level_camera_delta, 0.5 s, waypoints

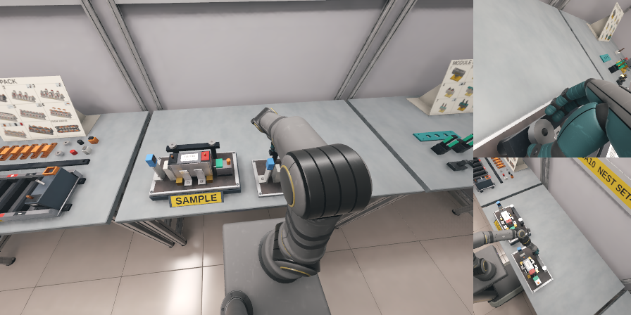R 179 508 442, -2 100 -1, 89 2 45, 40, tips 13 13 104, 18 65 106, 4 66 105. Base. Head -6 53. Camera 632, 0 80 61, 100 0 0

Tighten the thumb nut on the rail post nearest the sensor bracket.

R496504499503362502501t500499500i500501499 B500500500
